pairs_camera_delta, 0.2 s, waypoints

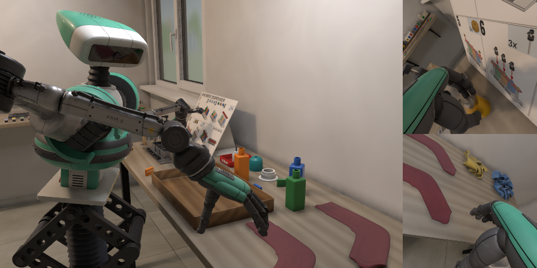R 59 185 734, 2 97 25, 100 -4 6, 96, tips 15 -12 123, 21 106 124, 4 106 125, -13 107 122, -28 104 102. L -111 16 2021, -7 96 27, 17 28 -95, 30, tips 15 -24 124, 23 -69 125, 6 -70 125, -10 -40 64, -21 -39 58. Base. Camera 556, -2 -97 -25

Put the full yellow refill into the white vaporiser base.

R: position x=+0 y=+0 z=+0 | L: position x=+0 y=+0 z=+0 grip=+12 thumb thumb_x=+0 thumb_y=+8 thumb_z=+0 index index_x=+0 index_y=-8 index_z=+0 middle middle_x=+0 middle_y=-7 middle_z=+0 ring ring_x=+0 ring_y=+0 ring_z=+1 little little_x=+0 little_y=+0 little_z=+1 | base forward=+0 left=+0 turn_left=+0.0
